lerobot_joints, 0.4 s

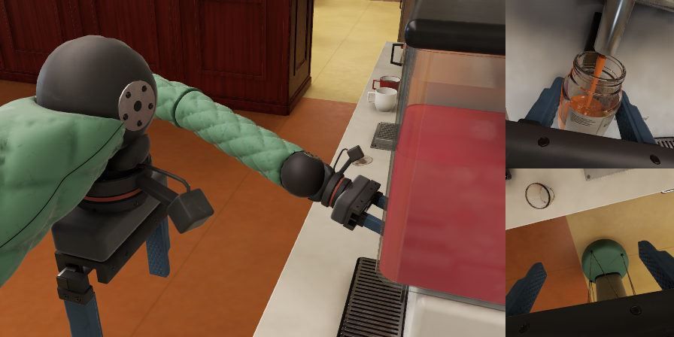R joints 103 24 -72 94 -75 112 -105, 726 11 387, 0 0 -100, 0 -100 0, 110. L joints 100 70 -106 96 29 -15 -114, 963 519 194, 95 -20 -23, -21 -98 0, 58. Torso joints 627. Camera 961 -311 738, -29 83 -48, 95 32 0
{"right_j1.pos": 103.3, "right_j2.pos": 23.8, "right_j3.pos": -71.5, "right_j4.pos": 94.4, "right_j5.pos": -75.5, "right_j6.pos": 112.1, "right_j7.pos": -104.6, "right_grip.pos": 100, "left_j1.pos": 100.5, "left_j2.pos": 69.6, "left_j3.pos": -106.0, "left_j4.pos": 95.8, "left_j5.pos": 28.9, "left_j6.pos": -14.9, "left_j7.pos": -114.0, "left_grip.pos": 53, "t1.pos": 626.9}

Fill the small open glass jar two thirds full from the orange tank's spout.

{"right_j1.pos": 103.3, "right_j2.pos": 23.9, "right_j3.pos": -71.5, "right_j4.pos": 94.4, "right_j5.pos": -75.5, "right_j6.pos": 112.1, "right_j7.pos": -104.6, "right_grip.pos": 100, "left_j1.pos": 100.4, "left_j2.pos": 69.6, "left_j3.pos": -105.9, "left_j4.pos": 95.8, "left_j5.pos": 28.8, "left_j6.pos": -14.9, "left_j7.pos": -114.0, "left_grip.pos": 43, "t1.pos": 626.9}
